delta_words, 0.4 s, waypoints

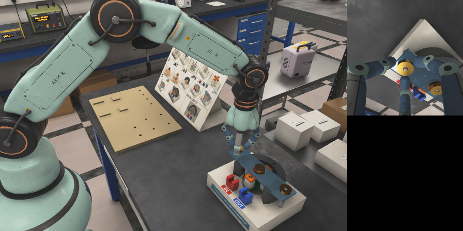R 185 552 611, 0 100 0, 65 0 -76, 35, tips 0 -26 146, 22 13 147, -22 13 146. Base. Camera 691, -2 58 82, 100 3 0

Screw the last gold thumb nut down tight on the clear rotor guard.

R right 0 ccw 51 open 1t500500500i500500500m500500500 B500500500
